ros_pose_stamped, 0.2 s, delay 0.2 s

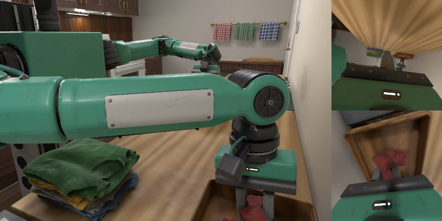R 774 -243 62, 13 0 -99, -99 0 -13, 25. L 500 318 134, 0 -77 -64, 100 1 0, 0. Base. Camera 773 -576 352, -41 85 -32, 90 43 -1
right_pose: {position: {x: 0.7744, y: -0.2434, z: 0.0624}, orientation: {x: -0.704, y: 0.707, z: -0.046, w: 0.044}}
right_gripper: {position: 0.0253}
left_pose: {position: {x: 0.5004, y: 0.3182, z: 0.1341}, orientation: {x: 0.637, y: 0.643, z: -0.301, w: 0.301}}
left_gripper: {position: 0.0000}
base: {forward: 0.0000, left: 0.0000, turn_left: 0.000}

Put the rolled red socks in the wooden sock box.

right_pose: {position: {x: 0.7874, y: -0.2441, z: 0.0497}, orientation: {x: -0.702, y: 0.705, z: -0.069, w: 0.068}}
right_gripper: {position: 0.0252}
left_pose: {position: {x: 0.5005, y: 0.3181, z: 0.1341}, orientation: {x: 0.637, y: 0.643, z: -0.301, w: 0.301}}
left_gripper: {position: 0.0003}
base: {forward: 0.0000, left: 0.0001, turn_left: 0.000}
